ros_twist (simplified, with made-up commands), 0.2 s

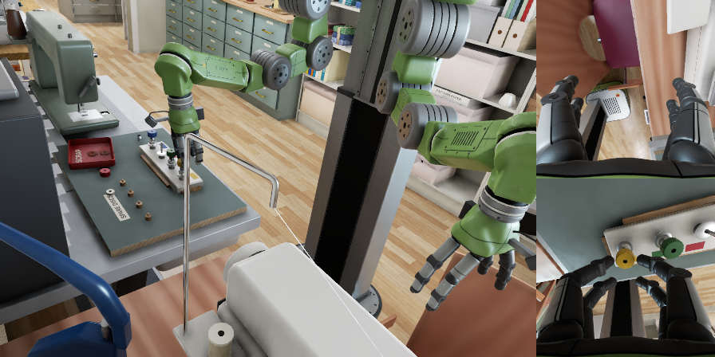R 452 -158 105, -13 3 -99, -22 -98 0, 30, tips 18 -23 147, 18 23 147, -18 23 147, -18 -22 146. L 332 527 180, 0 0 -100, 96 -28 0, 126, tips 18 74 147, 18 -74 147, -18 -74 147, -18 74 147. Base. Camera 904 659 625, -58 -63 -52, -78 61 12

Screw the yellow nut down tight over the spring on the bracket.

right_twist: {linear: {x: 0.001, y: -0.029, z: -0.012}, angular: {x: 0.00, y: 0.01, z: 1.74}}
right_gripper: {position: 0.030}
right_thumb: {thumb_x: 0.000, thumb_y: 0.000, thumb_z: 0.000}
right_index: {index_x: 0.000, index_y: 0.000, index_z: 0.000}
right_middle: {middle_x: 0.000, middle_y: 0.000, middle_z: 0.000}
right_ring: {ring_x: 0.000, ring_y: 0.000, ring_z: 0.000}
left_twist: {linear: {x: 0.000, y: 0.000, z: 0.000}, angular: {x: 0.00, y: 0.00, z: 0.00}}
left_gripper: {position: 0.126}
left_thumb: {thumb_x: 0.000, thumb_y: 0.000, thumb_z: 0.000}
left_index: {index_x: 0.000, index_y: 0.000, index_z: 0.000}
left_middle: {middle_x: 0.000, middle_y: 0.000, middle_z: 0.000}
left_ring: {ring_x: 0.000, ring_y: 0.000, ring_z: 0.000}
cmd_vel: {linear: {x: 0.000, y: 0.000}, angular: {z: 0.00}}
